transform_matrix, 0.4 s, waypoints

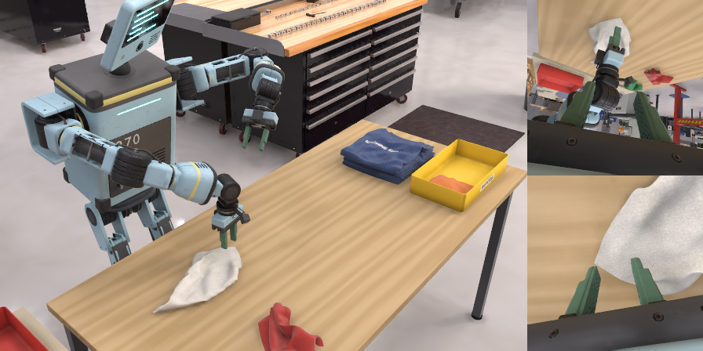R 452 45 47, -2 -1 -100, 17 -99 1, 40. L 384 243 299, 28 -68 -68, 92 38 -1, 50. Base. Camera 1522 -909 1138, -59 62 -51, 73 68 -2
right matrix: 0.985 0.171 -0.017 0.452 0.171 -0.985 -0.008 0.045 -0.018 0.005 -1.000 0.047; gripper: 0.040
left matrix: -0.262 0.925 0.276 0.384 0.627 0.381 -0.680 0.243 -0.734 -0.005 -0.679 0.299; gripper: 0.050
base: 0.000 0.000 0.000

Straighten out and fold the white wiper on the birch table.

right matrix: 0.992 0.129 -0.009 0.449 0.129 -0.992 -0.004 0.046 -0.010 0.002 -1.000 0.013
left matrix: -0.262 0.925 0.276 0.384 0.627 0.381 -0.680 0.243 -0.734 -0.004 -0.679 0.299; gripper: 0.049
